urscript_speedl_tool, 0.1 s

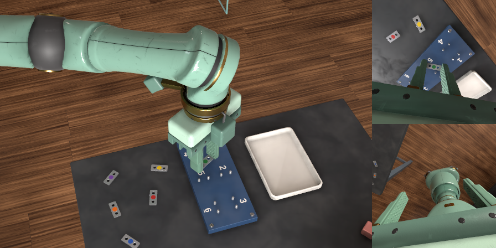R -280 419 142, 0 100 0, -48 0 -88, 110. L 24 648 482, 1 100 0, 69 -1 73, 28. Camera 695, -1 76 65, 100 1 0

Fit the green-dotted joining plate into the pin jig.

speedl(in_tool([0.000, 0.000, 0.000, 0.00, 0.00, 0.00]), a=5) # right
rq_move(0) # right
speedl(in_tool([-0.020, -0.023, 0.000, 0.01, -0.01, 0.70]), a=5) # left
rq_move(203) # left
